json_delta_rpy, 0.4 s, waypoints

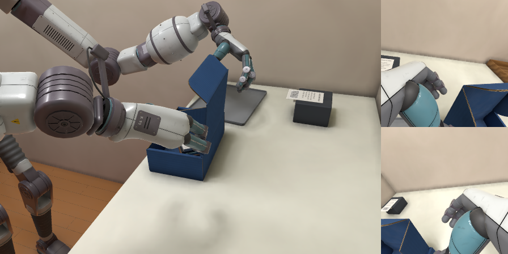R 864 74 1011, -23 70 -68, 97 21 -11, 63, tips 21 16 153, 30 100 154, 6 100 155. L 790 428 973, 6 -76 -65, -98 -15 9, 72, tips 21 -12 153, 30 -104 155, 6 -104 155. Base. Camera 1195 -364 1370, -48 70 -53, 84 54 -5

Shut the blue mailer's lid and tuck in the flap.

{"right": {"position": {"x": -13.6, "y": 55.2, "z": 74.5}, "rotation": {"roll": -16.3, "pitch": 0.0, "yaw": 4.0}, "thumb": {"thumb_x": -0.1, "thumb_y": 0.4, "thumb_z": 0.6}, "index": {"index_x": 0.0, "index_y": 0.2, "index_z": 0.0}, "middle": {"middle_x": 0.0, "middle_y": 0.2, "middle_z": 0.0}}, "left": {"position": {"x": -17.3, "y": 36.2, "z": -45.7}, "rotation": {"roll": 4.2, "pitch": -0.1, "yaw": -13.9}, "grip": 0.88, "thumb": {"thumb_x": -0.2, "thumb_y": 18.7, "thumb_z": 0.1}, "index": {"index_x": 0.0, "index_y": -17.9, "index_z": 0.1}, "middle": {"middle_x": 0.0, "middle_y": -17.7, "middle_z": 0.1}}, "base": {"forward": 0.0, "left": 0.2, "turn_left": 0.0}}
